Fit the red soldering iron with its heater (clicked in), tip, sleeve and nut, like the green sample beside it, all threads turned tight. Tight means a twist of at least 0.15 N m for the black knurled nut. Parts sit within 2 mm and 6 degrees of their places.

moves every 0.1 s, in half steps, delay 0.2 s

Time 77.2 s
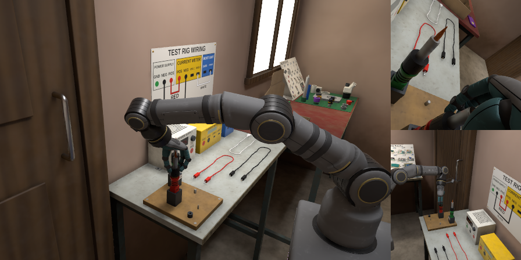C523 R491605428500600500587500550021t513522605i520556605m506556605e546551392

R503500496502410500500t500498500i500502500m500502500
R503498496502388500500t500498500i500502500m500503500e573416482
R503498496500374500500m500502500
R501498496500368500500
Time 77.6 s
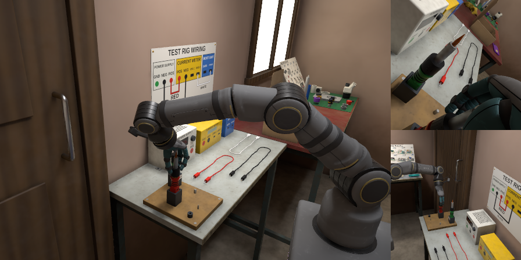C523 R491605428500600500560500580026t513520605i521558605m506558605e551543388

R501500496500368500500t500499500
R501500496500368500500
R503500496500374500500
R503498496500378502500
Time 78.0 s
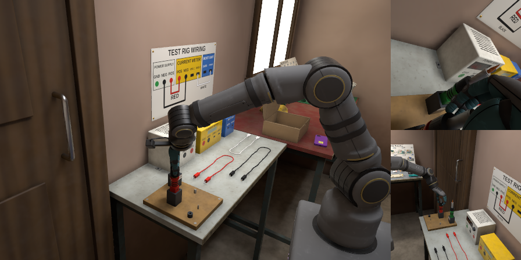C523 R491605428500600500483500599028t513519605i521559605m506560605e567528388

R503498496500392502500
R502498498500406502500i499501500
R500498500500416502500
R500500500500420500500
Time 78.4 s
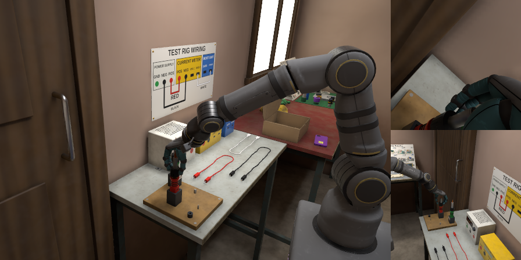C523 R491605428501600500421501561029t513519605i521559605m506560605e580522393

R500498502500420502500
R498498500498418502500
R498498500496408501500
R496496497496392501500
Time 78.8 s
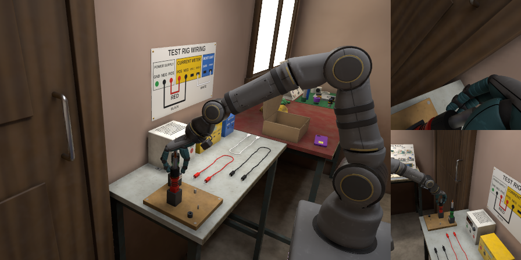C523 R492605428501600502401501515029t513519605i520560605m506560605e583522400

R498496498496378501500
R498496498498370502500
R500498498498368502500
R502498500498368500500
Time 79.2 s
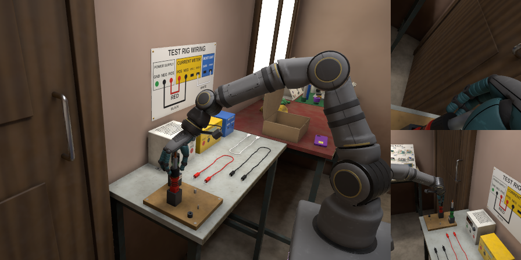C523 R491605428501600501414501449029t513519605i520560605m506560605e581527415

R502500500496370497500
R502500500498370498500
R502502498498382498500
R505502497498406498500
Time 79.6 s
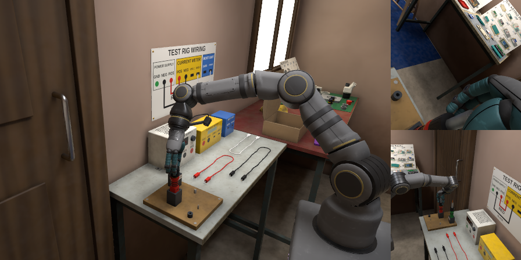C523 R491605428499600501479501402029t513519605i520560605m506560605e569542427

R505502497500438498500
R505500497500468498500
R505500497
hold
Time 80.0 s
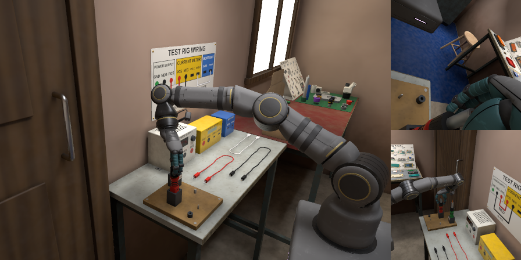C523 R491605428499600500533500406029t513519605i520560605m506560605e554558425

hold
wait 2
R503500496500504500500t500503500i500498500m500498500
R503500496500512500500t500506500i500495500m500495500
R503500496500530500500m500495500
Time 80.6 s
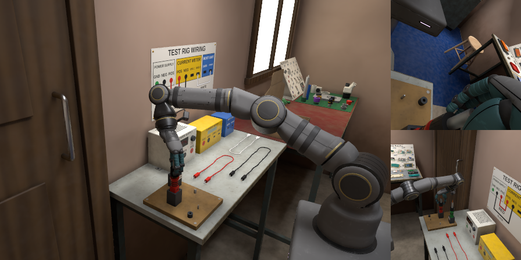C523 R491605428500600500536500407029t513519605i520560605m506560605e552559424

R505500497500552500500t500505500i500495500m500495500
R503500496500580500500t500503499i500499499m500499499
R503500496500604500500t501508498i500497499m500498499
R503500496500618500500t502510497m500497498
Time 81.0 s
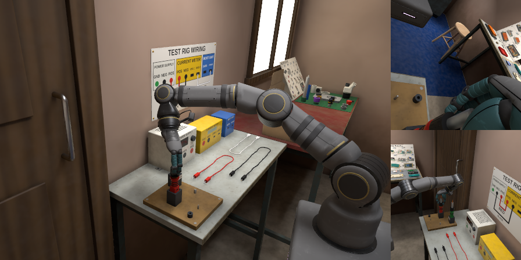C523 R491605428500600500515500401022t512522605i520556606m506556606e557555426

R503498496500622502500
R503498496500622502500i499496500m499496499
R503498496500622502500i499496499
R503500496500622500500
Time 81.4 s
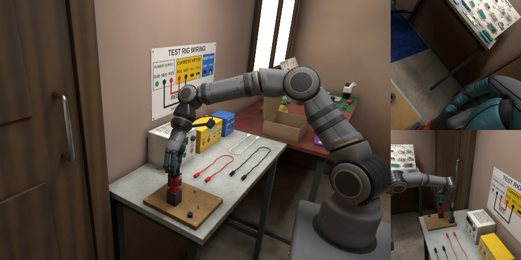C523 R491605428500600500446500416021t512523604i520556605m506557605e572539426

R502500498500622500500
R502500498502614500500
R502500498502606500500
R501500496502596500500
